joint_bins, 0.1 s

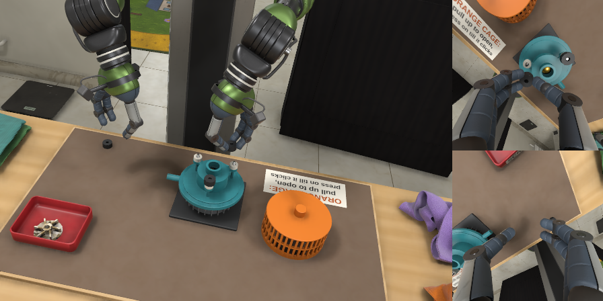R joints 9 -8 101 28 -75 122, 423 -239 169, -7 -8 -99, -69 -71 10, 41, tips 0 -30 146, 12 29 147, -12 28 147. L joints -25 8 84 22 -66 138, 474 -4 170, -4 10 -99, 45 -88 -11, 12, tips 0 15 145, 12 -14 146, -12 -15 146. Torso joints 823. Base. Camera 1149 -153 740, -74 16 -65, 10 99 12

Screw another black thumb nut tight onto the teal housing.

135 126 130 129 124 122 83 128 128 128 128 128 128 128 128 128 122 131 125 127 130 132 0 128 128 128 128 128 128 128 128 128 128 128 128 128
